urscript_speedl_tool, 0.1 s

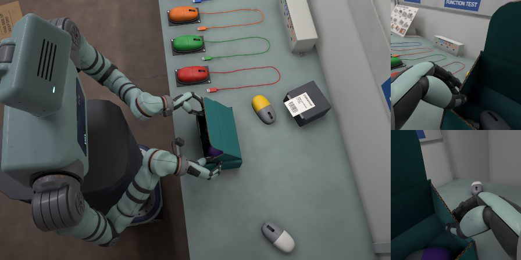R 72 1085 286, 66 52 54, 63 0 -78, 2, tips 13 31 104, 18 46 105, 4 45 104. L 26 1078 462, 77 52 -36, -44 4 -90, 9, tips 13 -29 104, 18 -53 107, 3 -48 105. Base. Camera 1182, 0 94 34, 100 0 0

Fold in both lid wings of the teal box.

speedl(in_tool([0.000, -0.005, -0.006, 0.00, 0.00, 0.00]), a=5) # right
rq_move(255) # right
set_thumb([0.000, 0.000, 0.000]) # right
set_index([0.000, 0.000, 0.000]) # right
set_middle([0.000, 0.000, 0.000]) # right
speedl(in_tool([0.031, -0.048, -0.142, -0.17, 0.05, 0.58]), a=5) # left
rq_move(169) # left
set_thumb([-0.002, 0.064, 0.000]) # left
set_index([-0.004, -0.072, -0.013]) # left
set_middle([0.000, -0.070, 0.001]) # left
set_base([0.000, 0.000, 0.00])
